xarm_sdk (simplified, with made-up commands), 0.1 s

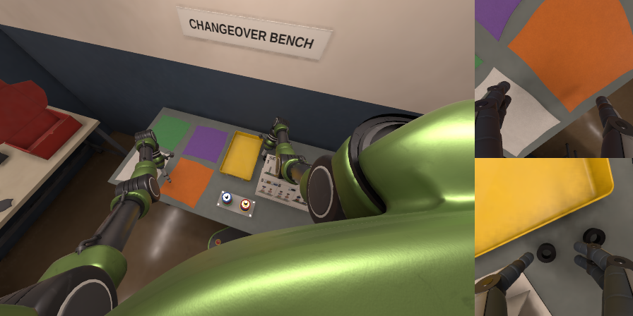R 515 -405 62, 5 -1 -100, 50 -86 3, 61, tips 0 -40 145, 12 38 146, -12 39 146. L 600 219 123, 0 0 -100, -100 0 0, 126, tips 0 75 145, 12 -74 147, -12 -74 147. Base. Head -22 62. Camera 96 -25 981, 43 -17 -88, -37 -93 0
right.set_servo_cartesian([514.7, -405.4, 61.8, 178.0, -2.1, 30.4])
right.set_gripper_position(412)
right.move_thumb(0.0, -39.8, 145.5)
right.move_index(11.5, 38.4, 146.4)
right.move_middle(-11.5, 38.6, 146.5)
left.set_servo_cartesian([599.7, 219.5, 123.4, 179.9, 0.0, -90.0])
left.set_gripper_position(850)
left.move_thumb(0.0, 75.2, 145.4)
left.move_index(11.5, -74.1, 146.5)
left.move_middle(-11.5, -74.1, 146.5)
base.move(0.0, 0.0, 0.0)
head.move(-21.9, 62.1)

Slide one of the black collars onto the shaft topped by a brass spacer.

right.set_servo_cartesian([510.0, -407.0, 54.7, 178.7, -1.1, 32.2])
right.set_gripper_position(413)
right.move_thumb(0.0, -40.1, 145.5)
right.move_index(11.5, 38.7, 146.4)
right.move_middle(-11.5, 39.0, 146.5)
left.set_servo_cartesian([599.4, 219.5, 123.7, 179.9, 0.0, -90.0])
